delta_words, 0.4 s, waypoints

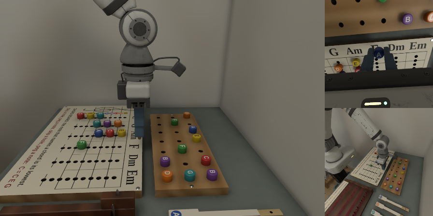R -48 250 498, 0 100 0, 7 0 -100, 21. Camera 305, 1 37 93, 100 -2 0

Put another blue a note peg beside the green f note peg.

R left 94 down 4 away 3 tipaway 0 close 9
